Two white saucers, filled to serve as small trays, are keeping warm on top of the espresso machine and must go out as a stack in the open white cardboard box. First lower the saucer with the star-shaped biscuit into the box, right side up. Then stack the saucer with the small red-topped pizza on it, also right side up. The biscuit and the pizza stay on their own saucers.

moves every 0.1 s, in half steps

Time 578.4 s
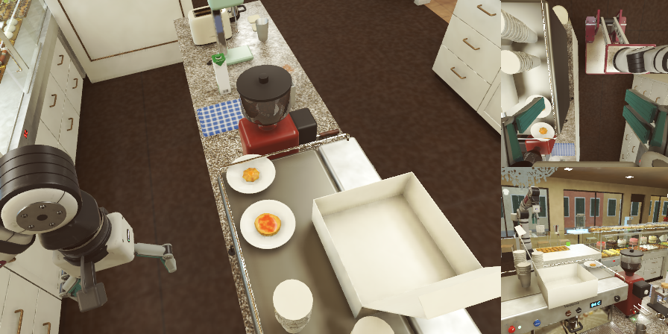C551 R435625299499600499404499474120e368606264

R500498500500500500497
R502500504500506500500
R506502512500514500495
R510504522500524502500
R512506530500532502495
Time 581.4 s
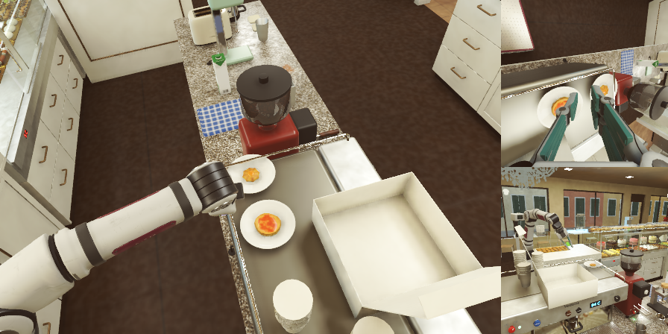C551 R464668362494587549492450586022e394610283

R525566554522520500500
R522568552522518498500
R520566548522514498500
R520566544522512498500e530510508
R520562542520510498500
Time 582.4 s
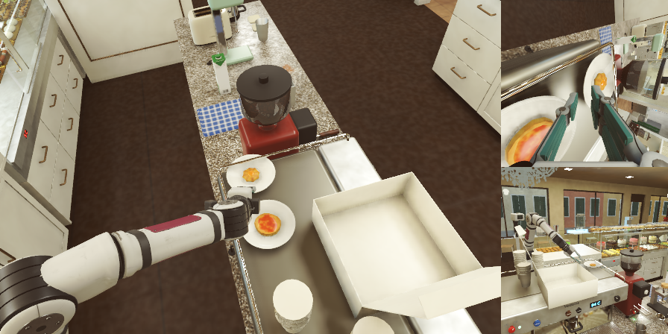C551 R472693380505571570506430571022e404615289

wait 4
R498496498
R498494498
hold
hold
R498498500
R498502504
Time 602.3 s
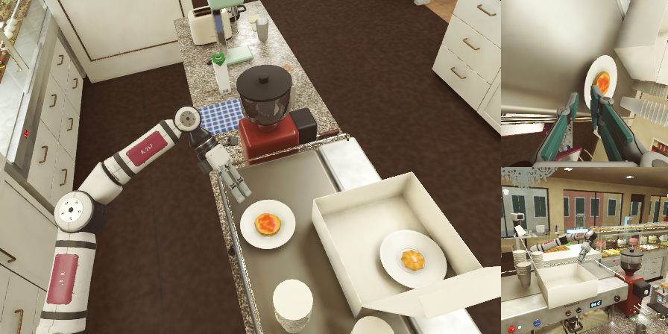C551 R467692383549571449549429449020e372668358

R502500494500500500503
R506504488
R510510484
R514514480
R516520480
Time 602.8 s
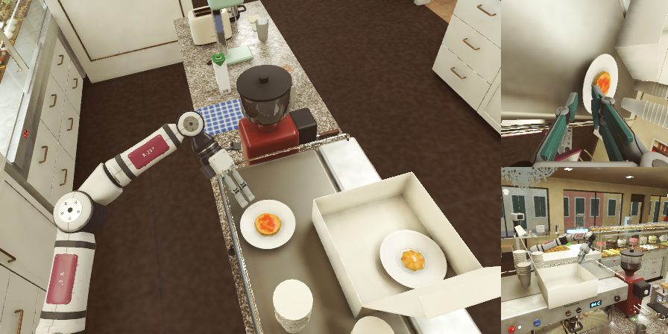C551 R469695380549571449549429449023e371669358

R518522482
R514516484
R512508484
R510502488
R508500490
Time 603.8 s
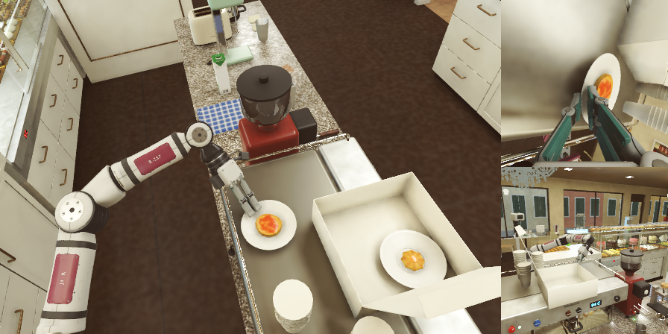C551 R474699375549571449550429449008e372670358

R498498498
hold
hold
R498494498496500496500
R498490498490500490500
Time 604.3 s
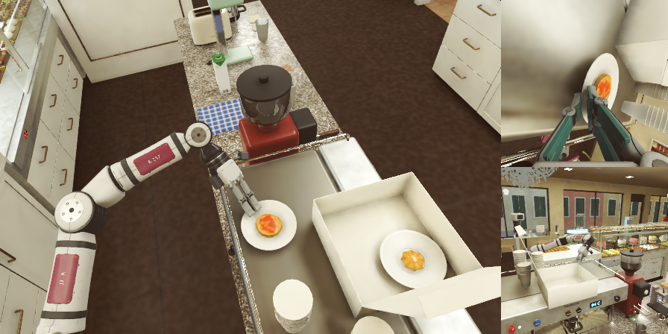C551 R474699375551569448548427451007e371671359

R498484500484500484500
R496480500480502480500
R496478502480502480500
R498474500482500482500
R504458496486498484500
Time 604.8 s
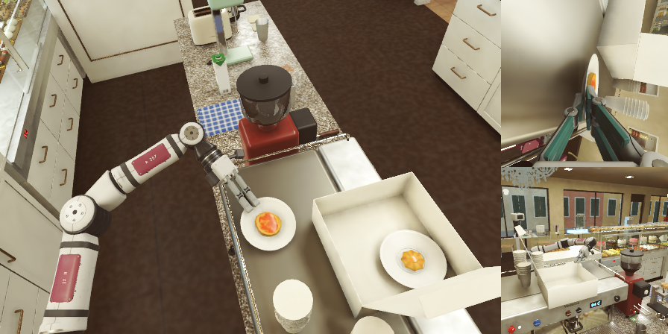C551 R474694375561549437534413465003e368680361

R510442494488498486500
R526430488486498486500
R542424482486496486500
R560428475488492486500
R574436469490490488500
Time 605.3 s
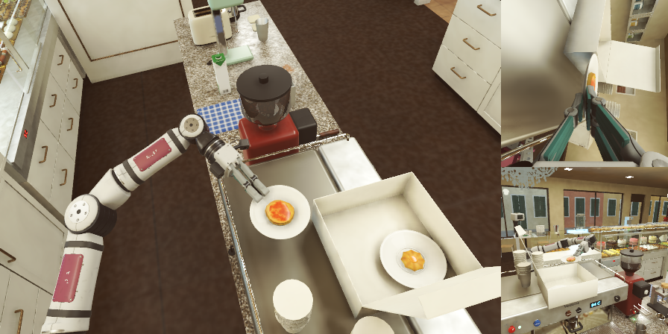C551 R483677372568534435525406477003e373678361

R588456463492490492500
R596472461496488494500
R598484461498488496500
R600490459500486498500
R600496461500486498500
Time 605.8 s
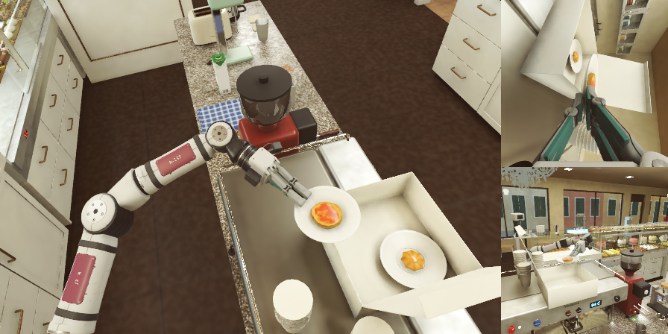C551 R510670361576529442523404483003e387674358

R600498461500488498500
R600500461500488498500
R600500459500486498500
R596502463500486498500
R594504463500488498500
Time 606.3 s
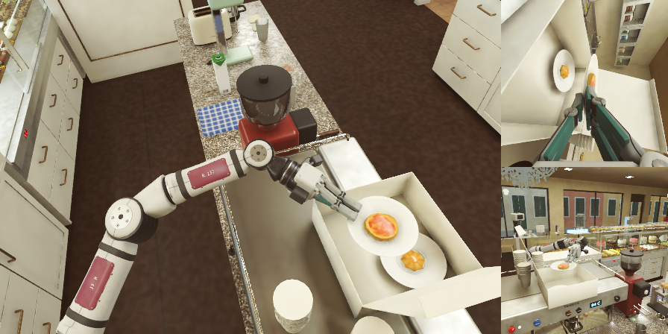C551 R537671351582529451525404485003e406672352

R580502469500490498500
R560502475500490498500
R540500484
R522498490500496498500
R508498496
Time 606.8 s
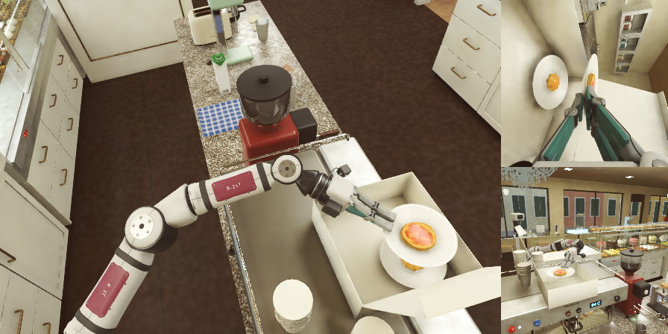C551 R553672345585528456525404487003e418672346

R500496498
R498496500
hold
hold
R498496498
hold
hold
R496494500
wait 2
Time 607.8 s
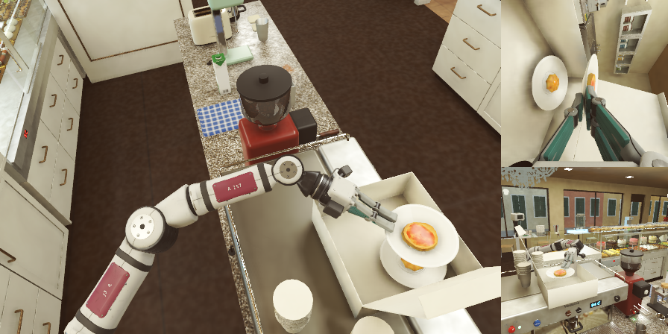C551 R553672345586528457525404487003e418672346

R498496498
hold
R500502496500500500500
R502508496500500502500
R506520492502500504500
R510532490504500506500
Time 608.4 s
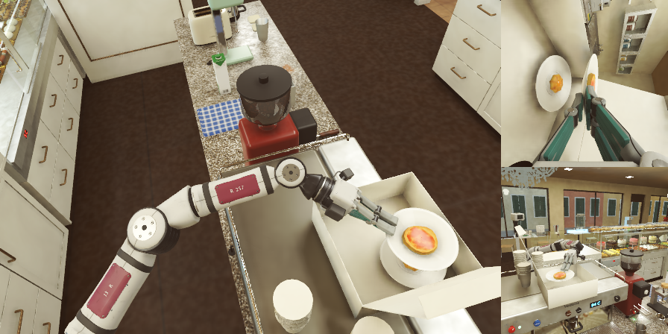C551 R554676344585532457528405486003e419672345

R514542488506500510500
R514544490508500514500
R510538492508500516500
R504530494508500518500
R500522496508500516500
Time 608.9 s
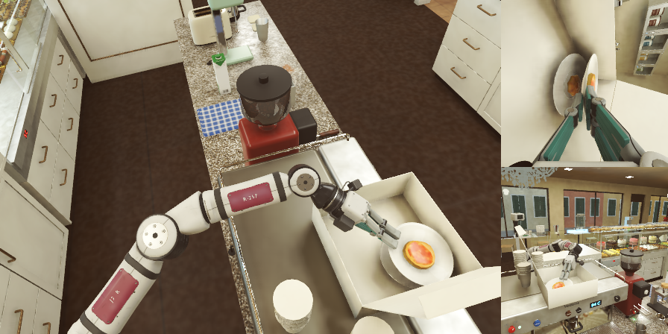C551 R557688342579547460542412479003e426671341

R500516498506498512500
R498512500508498514500
R494510500508500518500
R494510500510500520500
R494514500510500520510
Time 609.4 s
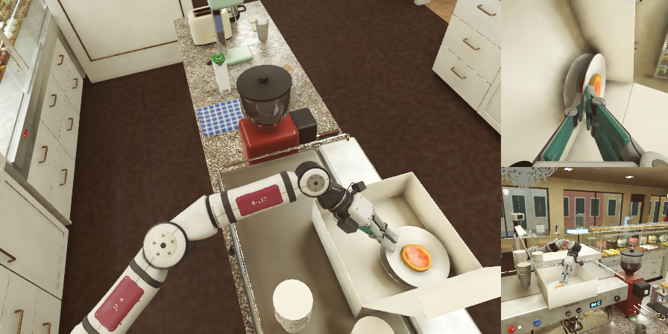C551 R557692342570561464555421473003e432669335

R494512500510500518509
R496508500506500512500
R496500498504500506500
hold
hold
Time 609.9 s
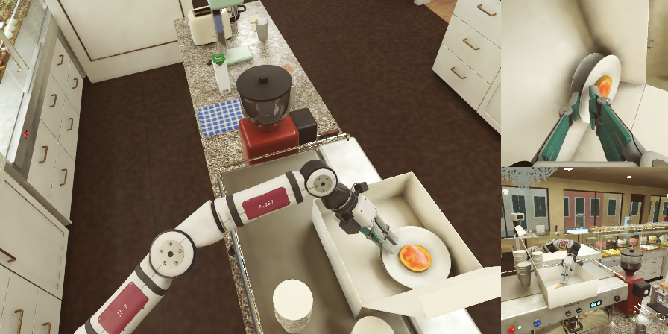C551 R556694342565568467561427469015e436668330

hold
hold
hold
R494492502502500504500
R488488504502500506500
R484480504502500506500
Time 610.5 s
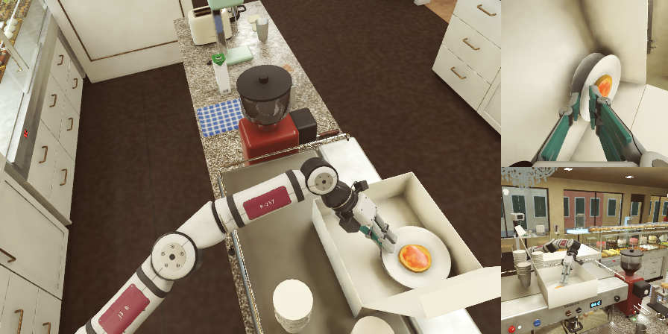C551 R555693343563570468563429468015e437668328

R478472508504500506503
R472460508
R466450512500500502514
R456436514
R448426512500500500518
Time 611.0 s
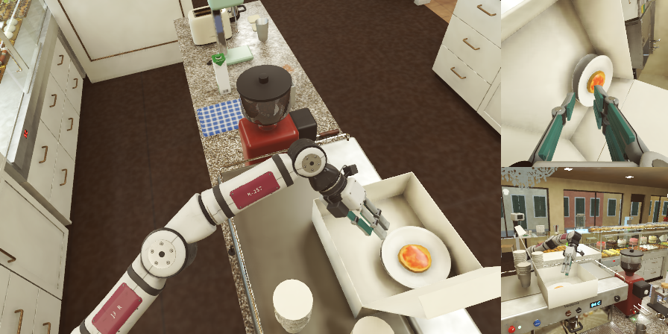C551 R546680347562572469564431467034e434662328

R442422515500500498500
R442418513498500496514
R448426512498500496500e464476512
R456438508498500496505e474480510
R468458506
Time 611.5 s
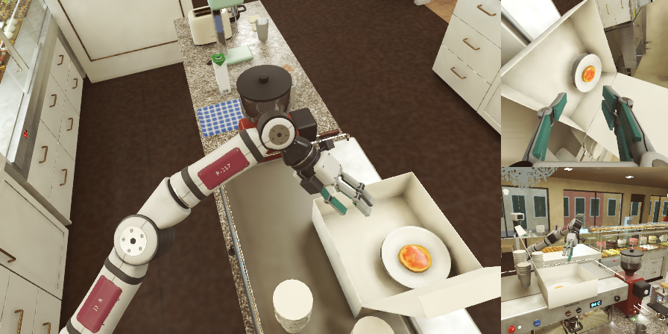C551 R533661350564570468562428469060e423653331

R480470500
R490488502
R496494500
hold
hold
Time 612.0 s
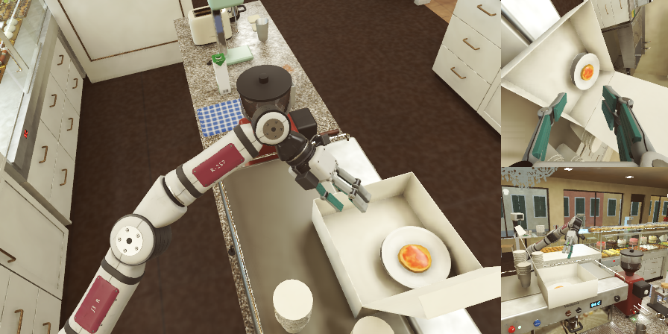C551 R532659350564570468562428469060e422651331

hold
hold
hold
hold
hold
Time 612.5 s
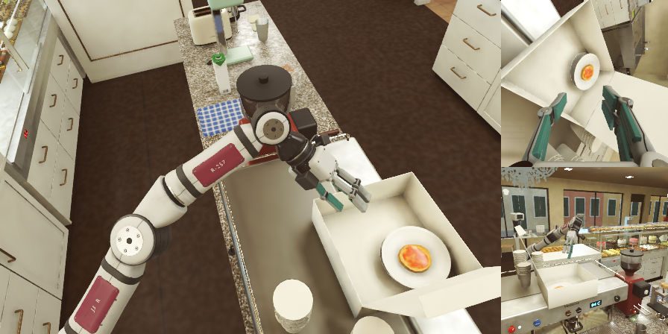C551 R532659350564570468562428469060e422651331

done
